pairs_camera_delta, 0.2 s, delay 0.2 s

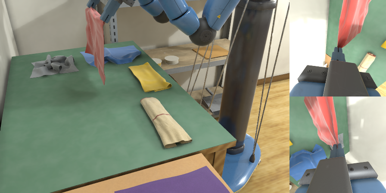R -208 -354 1041, -55 81 21, -75 -37 -55, 4. L -126 -252 858, -56 80 22, 75 37 54, 2. Base. Camera 1312, -2 -86 -50

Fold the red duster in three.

R: position x=-45 y=+28 z=-5 rotation rx=+0.6 ry=+0.9 rz=-1.3 grip=-4 | L: position x=-46 y=+9 z=-16 rotation rx=+0.0 ry=-0.6 rz=+0.1 grip=-2 | base forward=+0 left=+0 turn_left=+0.0
